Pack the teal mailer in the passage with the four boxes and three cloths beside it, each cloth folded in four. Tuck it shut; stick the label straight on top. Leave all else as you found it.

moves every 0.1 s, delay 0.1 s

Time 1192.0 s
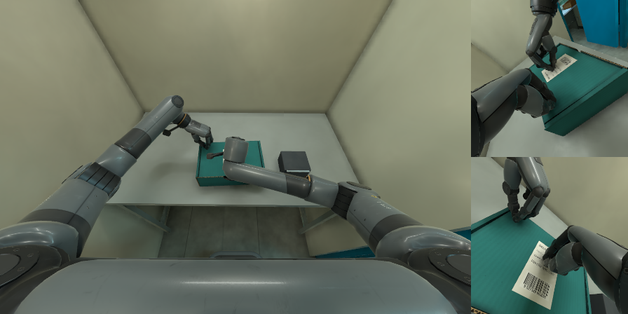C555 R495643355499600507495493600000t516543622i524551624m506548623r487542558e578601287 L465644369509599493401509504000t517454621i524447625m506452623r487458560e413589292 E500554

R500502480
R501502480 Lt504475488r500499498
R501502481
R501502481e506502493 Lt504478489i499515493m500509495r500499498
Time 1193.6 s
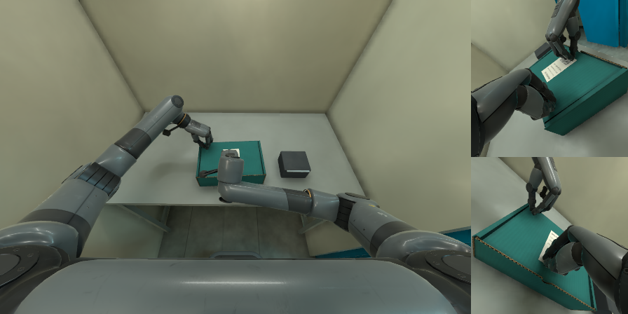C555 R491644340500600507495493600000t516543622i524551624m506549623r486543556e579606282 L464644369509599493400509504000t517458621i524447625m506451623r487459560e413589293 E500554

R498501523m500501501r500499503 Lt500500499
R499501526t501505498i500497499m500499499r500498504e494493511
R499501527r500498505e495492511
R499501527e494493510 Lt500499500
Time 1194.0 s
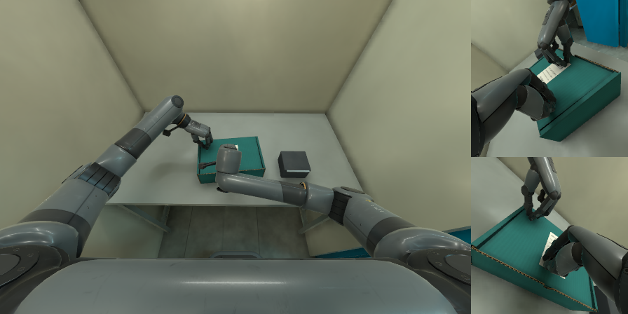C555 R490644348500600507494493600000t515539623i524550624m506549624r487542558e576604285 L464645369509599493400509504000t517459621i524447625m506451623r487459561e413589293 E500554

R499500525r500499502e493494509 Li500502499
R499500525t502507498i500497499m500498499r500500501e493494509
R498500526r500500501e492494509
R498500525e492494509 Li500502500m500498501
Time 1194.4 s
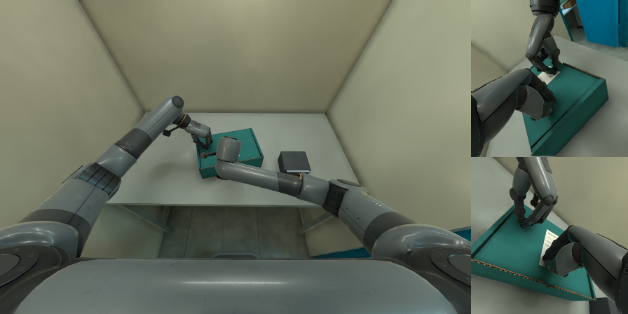C555 R489644358500600507495493600000t516539623i524550624m506549623r487541561e573602289 L464645369509599493400509504000t517458621i524447625m506451623r487459561e413589293 E500554

R503500519t501504500i500499500m500500501
R511500509t502506499i500498499m500499500
R517500503i500497499
R519501501t501506498r500501498
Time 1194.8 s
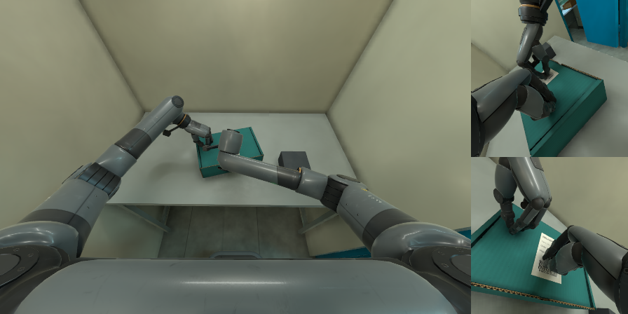C555 R492643365500600507494493600000t516541623i524551625m506550624r487541562e572599292 L465645368509599493401509504000t517459621i524447625m506451623r487459561e414589292 E500554

R518501501t500502499i500499499m500499499
R518501501r500500499
R514501495t501508497i500495498m500497498 Lm500499501
R508501486t502514495i499492497m500494497 Lt500498500
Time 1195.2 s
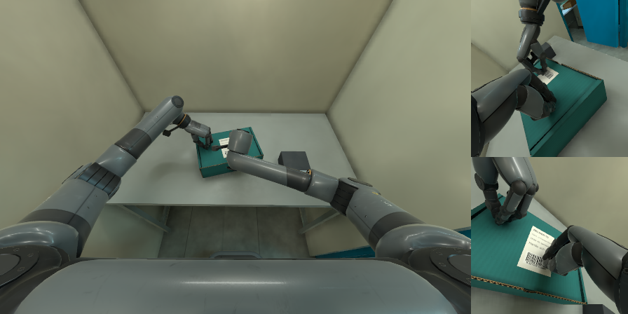C555 R500643365500600507495493600000t516540623i524552624m506550624r487542560e578600289 L464645369509599493400509504000t517459621i524447625m506451623r487459561e414589292 E500554

R503501479t502514495r500500499e510503492 Li500503499
R500501477t503515495i499492497m500494497r500501498e509503492
R500501477t503515494i499491496r500501498e508504491
R501501477t503516494m500494496r500501498
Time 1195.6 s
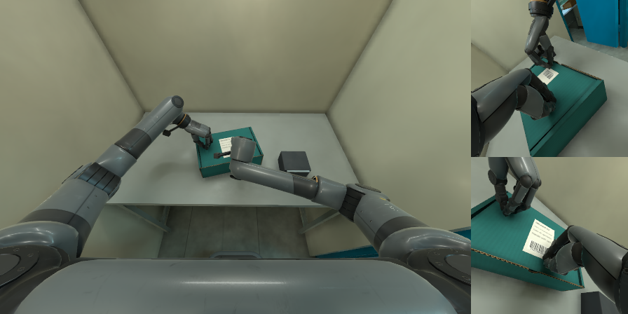C555 R501644356500600507495493600000t516542623i524551624m506549624r487542559e583601286 L464645369509599493400509504000t517458622i524447625m506451623r487459561e413589292 E500554

R501501477t502508497i500494498m500497498r500501498
R501502476t501499500i500499500m500501500r500501498
R501503476r500500499
R501503476t500498500r500499502
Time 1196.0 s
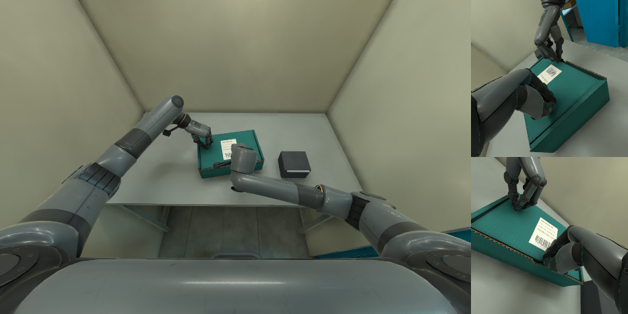C555 R501643346499600508495492600000t517543622i524553625m506551624r486543557e586603281 L465645368509599493401509504000t517458622i524447625m506450624r487459561e413589292 E500554

R496503480t500504498i500494498m500496498r500498503 Li500502499
R486503489t501511495i499491496m500493496r500499502
R483503496t501512494i499490496m500492496r500501500e487502506
R490502500t501509496i499493497m500495498r500501498
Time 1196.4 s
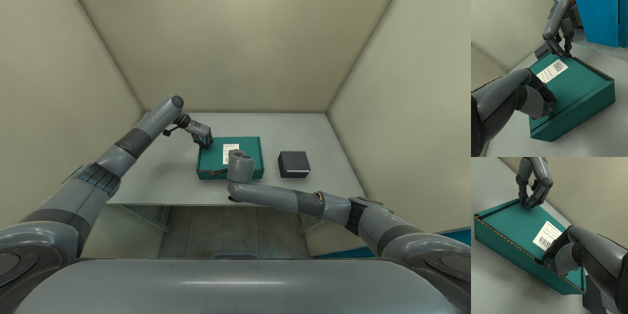C555 R498644340499600507495493600000t516544621i524552625m506550623r487541559e585605279 L464645369509599493400509504000t517458622i524447625m506451624r487459561e413589293 E500554

R497501500t500501499i500498499m500499500r500501498 Lm500500501
Rt501506497i500495498m500496498 Lm500501500
R500501500t502513495i499491497m500493497
Ri499491496m500493496
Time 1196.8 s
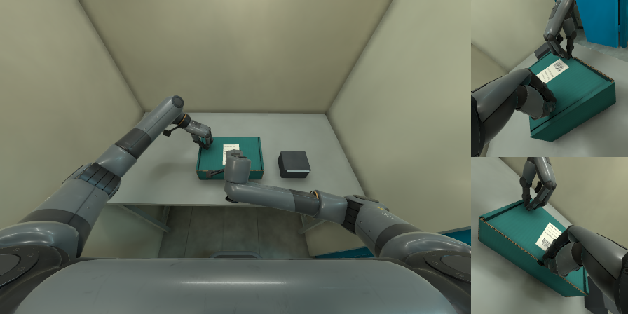C555 R496644340500600507495493600000t516543621i524552625m506550624r486543557e583605280 L465645369509599493401509504000t517458622i524447625m506451624r487459561e413589292 E500554

R499497502500501500500i499491496
R498489505500504500500i499491496
R497486513500504500500
R494491523500502500500t503513495
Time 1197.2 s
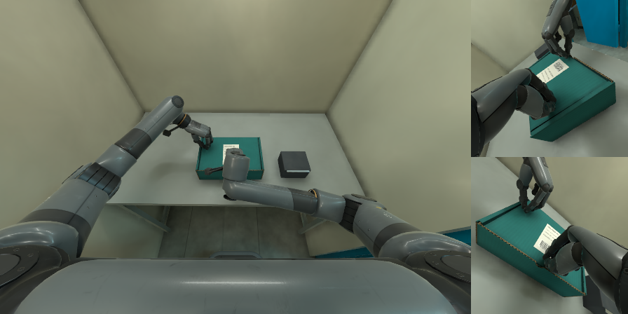C555 R496641341500600507498493600000t516544621i524552624m506549623r486543557e582605280 L465645369509599493401509504000t517458622i524447625m506451624r487459561e413589292 E500554

R492495531t503514495i499490496 L499502501
R492497533e487491517
R492497533e487490517
R492496532t502513495i499490497e486491516
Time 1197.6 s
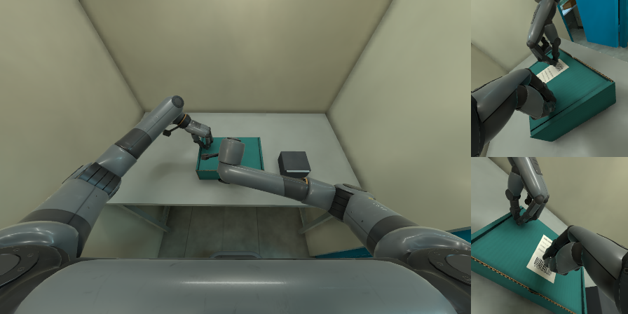C555 R493639354500600507499493600000t516544622i524552625m506549623r486543557e576603287 L465645369509599493401509504000t517458622i524447625m506451624r487459561e413589293 E500554

R493498530t501506498i500494498m500497499r500501498
R495501527t500498500i500498499m500501500
R496503524t500498500i500499499m500501500r500500501
R496504523m500501500r500498503
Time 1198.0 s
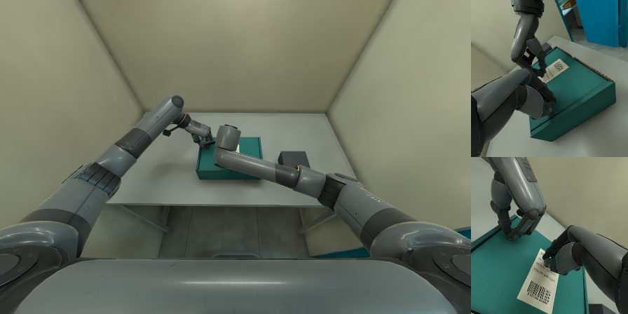C555 R490639366500600507499493600000t516542622i524552625m506550624r486544555e570599292 L465645369509599493401509504000t517458622i524447625m506451624r487459561e413589292 E500554

R497506518r500498504
R498509510r500499503
R500509504r500500502
R500508501r500500502
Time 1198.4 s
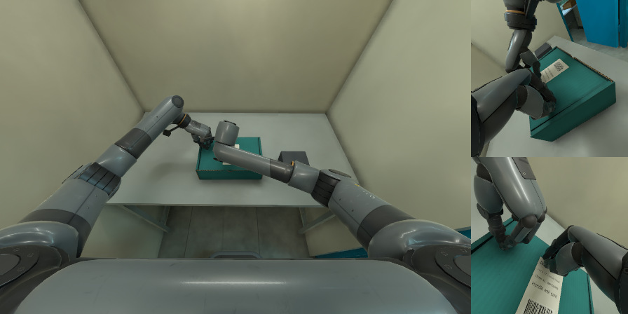C555 R489642372500600507499493600000t516542622i524553625m506551624r487542559e566598295 L465645369509599493401509504000t517458622i524447625m506451624r487459561e413589292 E500554

R500505497
R500503492
R500503488
R500503486m500499500
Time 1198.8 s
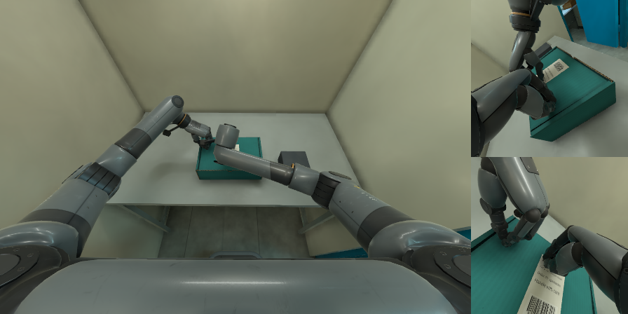C555 R489643370500600508499492600000t516542622i524553625m506551624r487542561e566599294 L465645369509599493401509504000t517458622i524447625m506451624r487459561e413589293 E500554

R500503486e506502496
R501503487
R504499491
R509493499i500497500
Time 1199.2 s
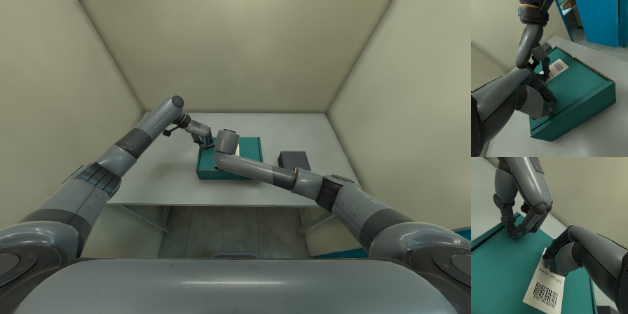C555 R489643365500600508499492600000t516542622i524553625m506550624r487542561e569600292 L465645369509599493401509504000t517458622i524447625m506451624r487459561e414589293 E500554

R514491507
R516494511t500501500
R516498513i500498499
R517500514
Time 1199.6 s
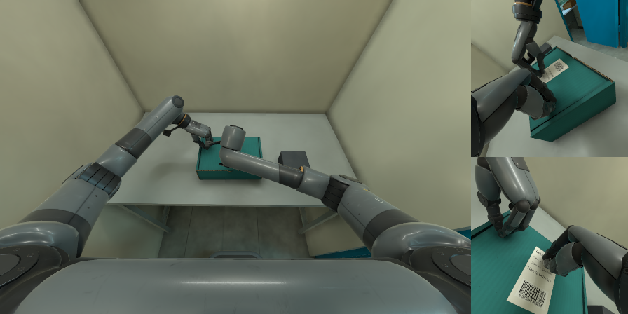C555 R495640368500600507499493600000t516541622i524552625m506550624r487542561e572599292 L465645369509599493401509504000t517458622i524447625m506451624r487459561e413589293 E500554

R514502512
R510506509i500498499
R505508506
R502507503
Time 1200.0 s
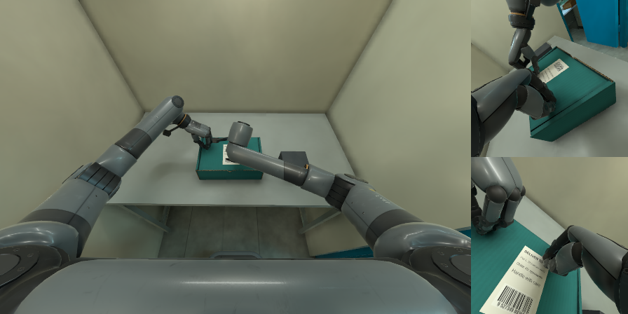C555 R500642372500600507499493600000t516541622i524552625m506550624r487542561e575598292 L465645369509599493401509504000t517458622i524447625m506451623r487459561e413589293 E500554

R500505498
R499503492
R499503488
R500503486e507502496
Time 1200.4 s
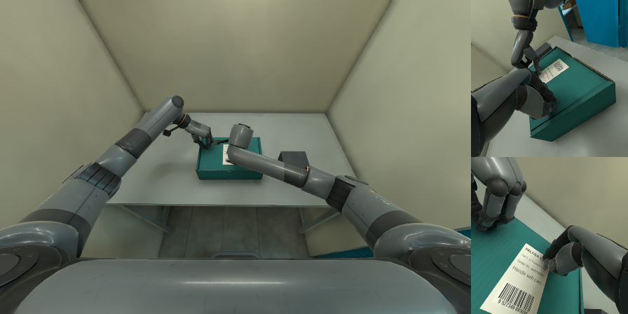C555 R500643371500600508499492600000t516541622i524552625m506550624r487542561e576599291 L465645369509599493401509504000t517458622i524447625m506451624r487459561e413589293 E500554

R500503486
R500503486
R500503489
hold
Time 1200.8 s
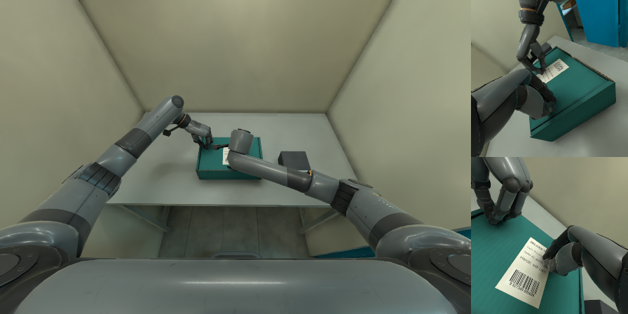C555 R500643365499600508499492600000t516541622i524553625m506550624r487542561e578600289 L465645369509599493401509504000t517458622i524447625m506451624r487459561e413589293 E500554

hold
hold
R500497500 L499496500
R500492499 L498490500e494494501
R503487498 L497486499i500503499
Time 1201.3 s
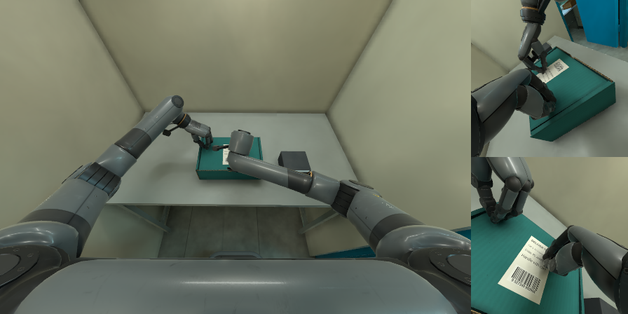C555 R501643364500600507499493600000t516541622i524552625m506550624r487542561e579600288 L464644368509599493400509504000t517458622i524447625m506451624r487459561e413589292 E500554

R507486496 L493484497500499500500t500499500
R514487492503498502500t500497500i500502500m500504500r500499501 L486484493499494497500t499505501i500497501m500495501r500501502
R520487488506496505500t500497501r500499504 L479483490498488494500i500497500r500501504
R526487485508495505500t500490501i501510501m500511501r500499505 L474483487497485493500t500512501i501490500m500488501r500501505
